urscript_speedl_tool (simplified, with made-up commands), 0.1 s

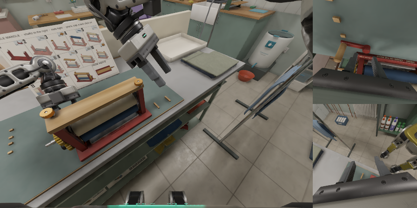R 20 194 270, 62 76 -19, -30 0 -95, 56. L -320 377 236, 35 77 -54, 84 0 54, 42. Base. Head 0 50. Camera 1312, 0 77 64, 100 0 0

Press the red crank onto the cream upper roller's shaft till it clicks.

right: speedl(in_tool([0.000, 0.000, 0.000, 0.00, 0.00, 0.00]), a=5)
right: rq_move(125)
left: speedl(in_tool([0.044, -0.006, 0.052, 0.00, 0.00, 0.00]), a=5)
left: rq_move(159)
set_base([0.000, 0.000, 0.00])
set_head([0.00, 0.00])
